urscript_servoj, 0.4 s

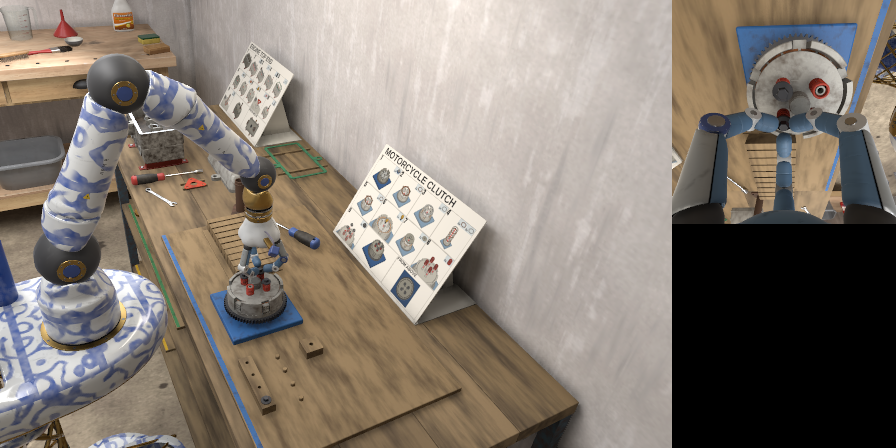R joints 6 17 0 121 -1 41 -147, 436 -42 116, 0 -1 -100, -78 62 -1, 15, tips 0 -16 133, 13 7 133, -13 8 133. Torso joints 534. Base. Camera -36 -923 919, 51 66 -56, 82 -57 7
servoj([0.1117, 0.3005, 0.0049, 2.1138, -0.0133, 0.7217, -2.5689])
rq_move(229)
set_thumb([0.000, -0.016, 0.133])
set_index([0.013, 0.007, 0.133])
set_middle([-0.013, 0.008, 0.133])
set_torso([0.534])
set_base([0.000, 0.000, 0.0000])

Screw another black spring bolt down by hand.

servoj([0.1113, 0.3022, 0.0049, 2.1111, -0.0145, 0.7249, -2.5725])
rq_move(240)
set_thumb([0.000, -0.012, 0.133])
set_index([0.009, 0.006, 0.133])
set_middle([-0.009, 0.005, 0.133])
set_base([0.000, 0.000, 0.0001])
